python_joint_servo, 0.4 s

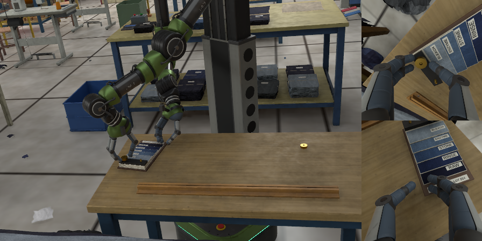R joints -51 -5 87 27 -32 93, 418 149 889, 63 17 -76, 27 -96 0, 24, tips 0 -21 145, 12 20 147, -12 20 146. L joints -8 43 30 -1 -111 -1, 611 154 909, 3 0 -100, -99 15 -3, 30, tips 0 24 146, 12 -23 147, -12 -23 146. Torso joints 779. Base. Camera 1218 1368 1670, -53 -73 -44, -77 63 -12
right.servo_j([-0.886, -0.083, 1.514, 0.467, -0.556, 1.629])
right.gripper.move(0.024)
right.move_thumb(0.000, -0.021, 0.145)
right.move_index(0.012, 0.020, 0.147)
right.move_middle(-0.012, 0.020, 0.146)
left.servo_j([-0.132, 0.744, 0.532, -0.023, -1.945, -0.019])
left.gripper.move(0.030)
left.move_thumb(0.000, 0.024, 0.146)
left.move_index(0.012, -0.023, 0.147)
left.move_middle(-0.012, -0.023, 0.146)
torso.move(0.779)
base.move(0.000, 0.000, 0.000)

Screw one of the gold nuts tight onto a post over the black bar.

right.servo_j([-0.881, -0.082, 1.501, 0.487, -0.552, 1.613])
right.gripper.move(0.027)
right.move_middle(-0.012, 0.025, 0.149)
left.servo_j([-0.130, 0.748, 0.523, -0.015, -1.941, -0.013])
left.gripper.move(0.024)
left.move_thumb(0.000, 0.019, 0.146)
left.move_index(0.012, -0.017, 0.147)
left.move_middle(-0.012, -0.019, 0.147)
